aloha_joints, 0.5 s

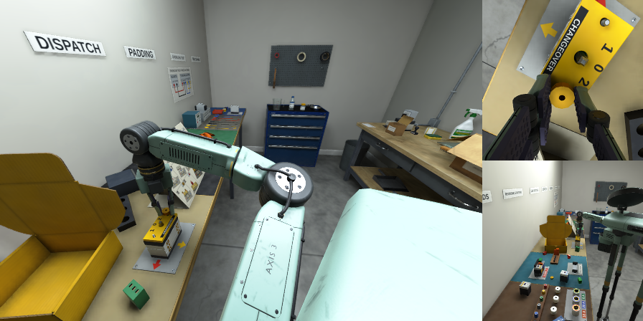R joints 79 106 -75 103 109 -100 -127, 651 -195 127, 0 0 -100, 42 91 0, 24. Torso joints 620. Base. Camera 215 -68 525, 57 -65 -50, -75 -66 0
[1.382, 1.847, -1.306, 1.804, 1.906, -1.752, -2.221, 0.20, 0.620, 0.000, 0.000, 0.000]

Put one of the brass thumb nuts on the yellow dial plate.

[1.391, 1.873, -1.336, 1.811, 1.923, -1.715, -1.955, 0.17, 0.621, 0.000, 0.000, 0.000]
